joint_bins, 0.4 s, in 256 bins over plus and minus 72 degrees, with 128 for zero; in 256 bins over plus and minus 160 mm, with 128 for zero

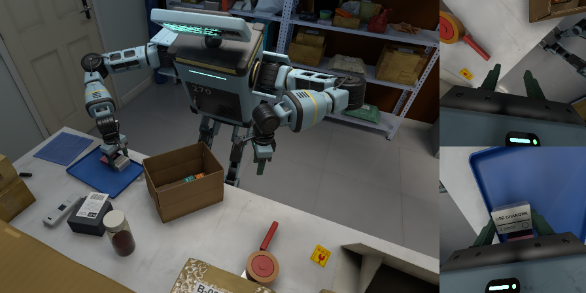R joints 105 59 -107 106 -100 64 -35, 453 -310 794, 1 8 -100, 99 -11 1, 71. L joints 148 64 -121 119 -77 84 -10, 422 324 1011, 0 0 -100, -87 -49 0, 50. Torso joints 431. Base. Camera 1123 463 1729, -69 -28 -67, -40 92 2

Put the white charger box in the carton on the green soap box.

139 128 136 136 137 143 126 158 128 128 128 128 128 128 128 116 128 128 128 128
